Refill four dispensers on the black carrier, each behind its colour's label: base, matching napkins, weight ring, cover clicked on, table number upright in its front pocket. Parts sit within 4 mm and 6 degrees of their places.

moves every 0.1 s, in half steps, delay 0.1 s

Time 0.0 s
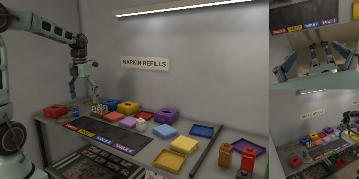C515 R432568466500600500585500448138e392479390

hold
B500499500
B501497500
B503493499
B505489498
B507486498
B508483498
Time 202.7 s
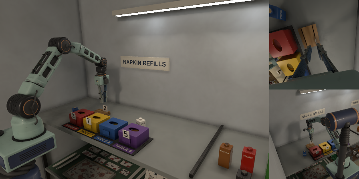C515 R434607582500600499558501581024e395504510

R502512506
hold
R500500500
hold
hold
R500510500
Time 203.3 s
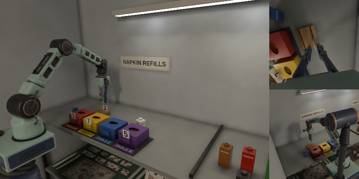C515 R434609583500600500558500581024e396507512

R503520500
R503530500501500501500
R501536501
R500530500
R499518501
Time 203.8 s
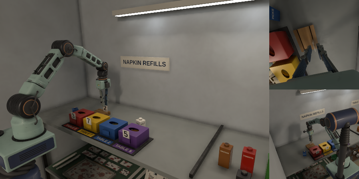C515 R435615583499600500558500581024e397509513

R500508500
hold
hold
R500498500501500499476
hold
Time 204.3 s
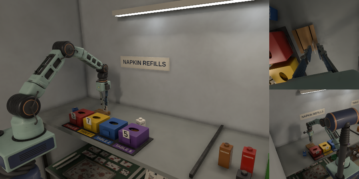C515 R435618583499600500558500581024e398509514

hold
hold
hold
hold
hold
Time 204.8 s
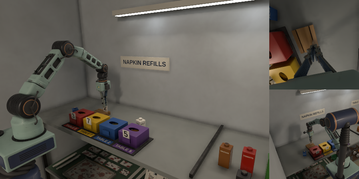C515 R435618583500600501558499581002e397509513

hold
R500486500
R499468499
R501448489
R504440475
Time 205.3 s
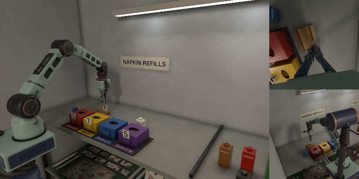C515 R435613583500600501558499581002e397508512

R509448447
R512464420
R516476403
R516478398
R516480395
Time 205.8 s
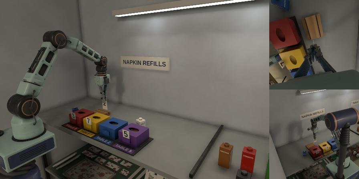C515 R438602564500600502558499581002e394496499

R516480398
R516482395496502501500
R516486392
R516490395
R516492395
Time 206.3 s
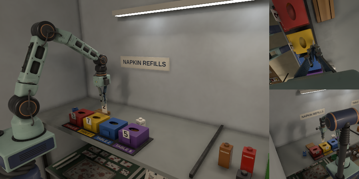C515 R442598536500600501559499581002e389486481

R516492392
R516494395
R517494396
R516494398
R514498407
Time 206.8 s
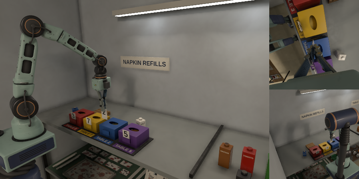C515 R447596507500600501559499581002e383482468

R512508423
R507528448
R504544472
R502542487
R500528497
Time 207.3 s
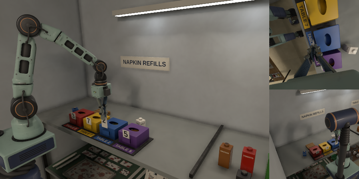C515 R449602492500600500559500581002e382481464

R500514500
hold
R500500500
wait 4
R503500503
R504502507
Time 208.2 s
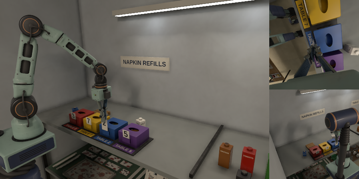C515 R449605492500600500559500581002e384482465

R505502509
R506502510
R504506507
R501510501
R500512500
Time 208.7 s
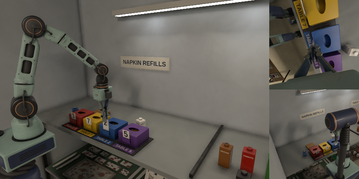C515 R451606494500600500559500581002e386482467

R500512500
R500512500
R500510500
R500510500
R500512500
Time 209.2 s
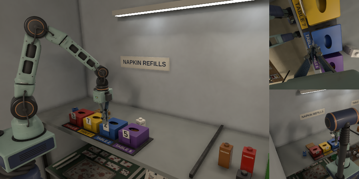C515 R451609494500600500559500581002e388483468

R500512500
R500510500
R500510500
hold
hold
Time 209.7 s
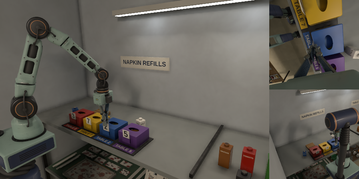C515 R451612494500600500559500581002e390484469

hold
R500500500500500500510
hold
hold
hold
hold
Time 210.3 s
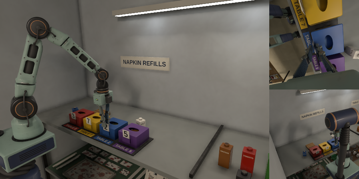C515 R451612494500600500559500581016e390484469

hold
R500482500
R499460499
R497432497
R498410494500500500540
R496408493500500500540
